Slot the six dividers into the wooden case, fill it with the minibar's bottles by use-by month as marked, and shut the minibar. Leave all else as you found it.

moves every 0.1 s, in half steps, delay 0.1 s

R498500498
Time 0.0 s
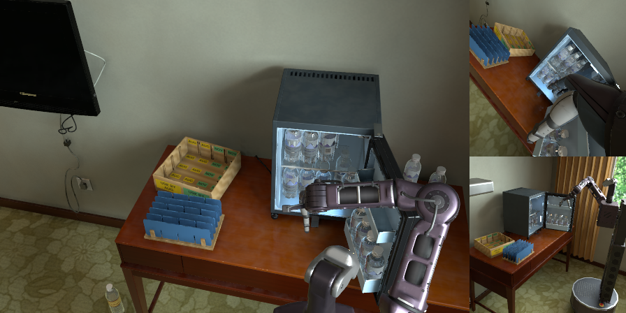C540 R543748478500600500501500600080t513490603i518589604m503590605r489590602l476588586e606690432

B501501500
B503505501
B506509501
B510514502
R493500503 B514519502
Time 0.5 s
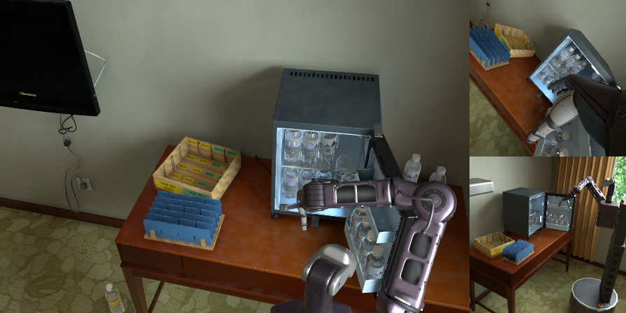C540 R538748481500600500500500600080t513490603i518589604m503590605r489590602l476588586e602690435

B517523503
B519527504
B522531504
B525535504
B527539505
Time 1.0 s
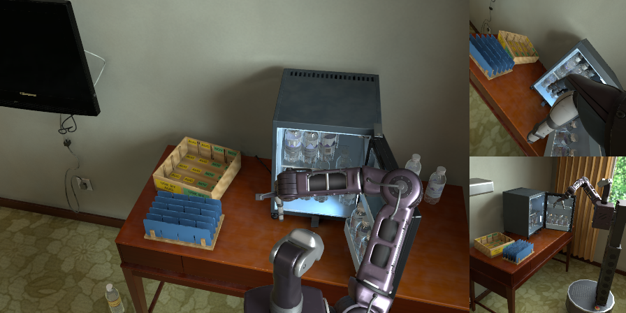C540 R520748493500600500499500600080t513490603i518589604m503590605r489590602l476588586e586690447

B529542505
B532545506
B534548506
B536551506
B537553507
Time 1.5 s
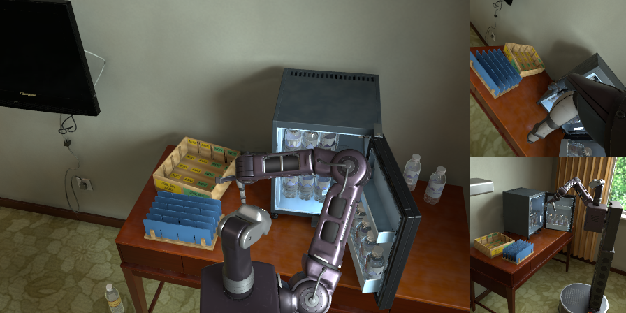C540 R494748509500600500497500600080t513490603i518589604m503590605r489590602l476588586e559690466

B539555508
B540557507
B540558507
B542560508
B542559508
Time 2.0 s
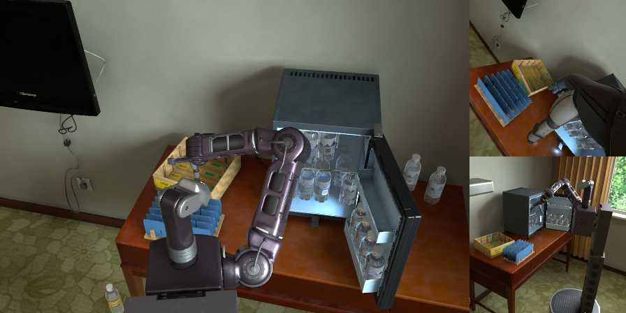C540 R454748533500600500494500600080t513490603i518589604m503590605r489590602l476588586e524690489

B542559507
B541559507
B541559508
B541558508
B541558507
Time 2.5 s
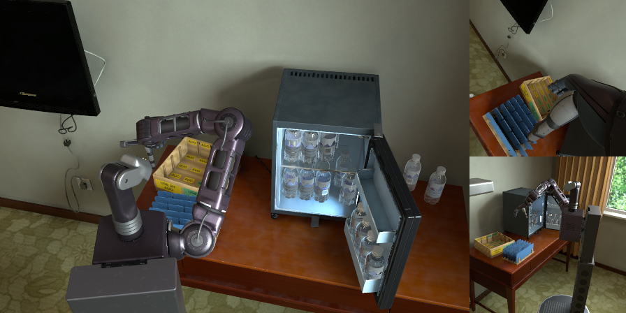C540 R421748551500600500491500600080t513490603i518589604m503590605r489590602l476588586e488690512

B538555507
B537553507
B536551506
B534548506
B532546506
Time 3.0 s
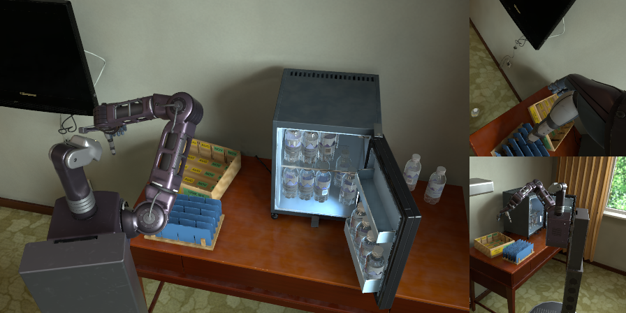C540 R384748570500600500488500599080t513490603i518589604m503590605r489590602l476588586e455690531

B530543506
B528539505
B526536504
B522531504
B519527504
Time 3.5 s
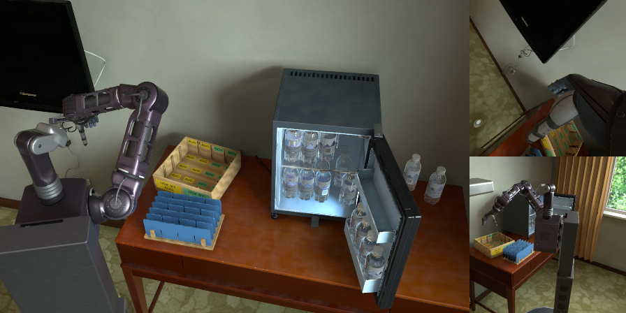C540 R360748582500600500487500599080t513490603i518589604m503590605r489590602l476588586e431690544

B517524503
B514520502
B510515502
B507510501
B504505501
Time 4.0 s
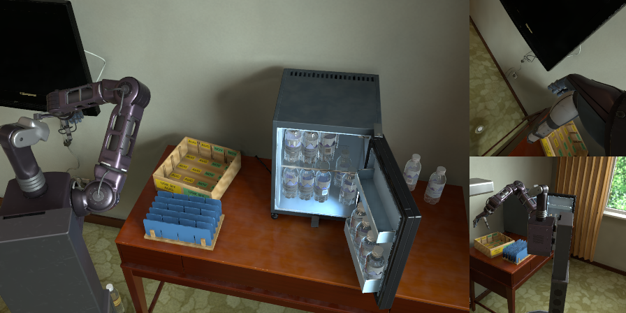C540 R350748586500600500486500599080t513490603i518589604m503590605r489590602l476588586e420690550

hold
hold
hold
hold
hold
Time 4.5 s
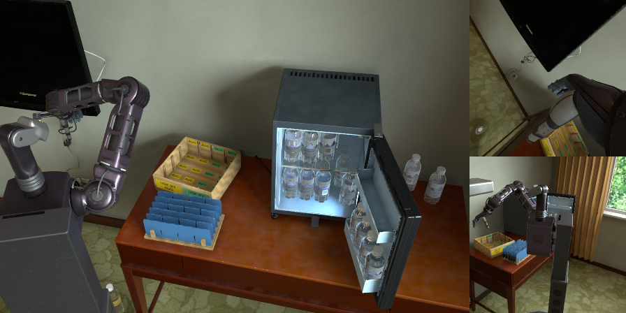C540 R350748586500600500486500599080t513490603i518589604m503590605r489590602l476588586e419690551

hold
Rr500495501l500499500
Ri501500500m501500500r500472498l501485506
Ri502500500m502500500r501448478l504459500
Rr502455460l506448478
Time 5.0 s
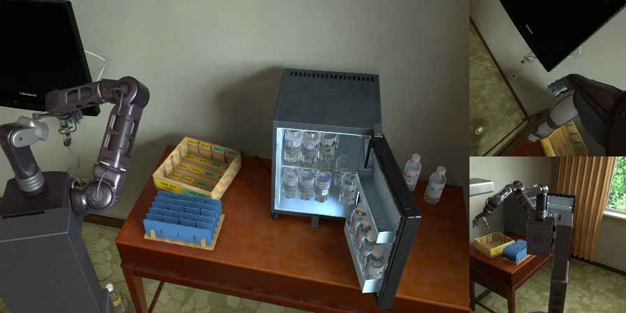C540 R350748586500600500486500599080t513490603i519589604m505590605r491546590l479556590e419690551

Rr500477459l504465462
Rr501495479l502488468
Rr500499492l500501485
Rr501500496l500500495
R500510500500498502500t500510501i500487501m500489500l500500497
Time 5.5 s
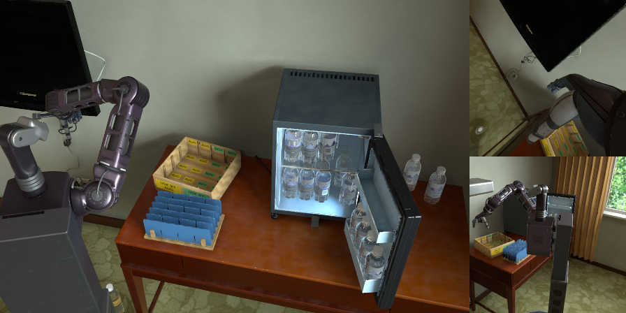C540 R350748586500600500486500599080t513490603i520588605m505589605r492534556l482533552e419690551

R508532503499492504500t500512501i500485501m500488500
R520558512500488510500t500514501i500488500m500488500
R539582519503488521500t500512500i500489500m500488500
R559594522507492532500t500512500i500488500m500488500
R574596519512500537500t500512500i500488500m500488500
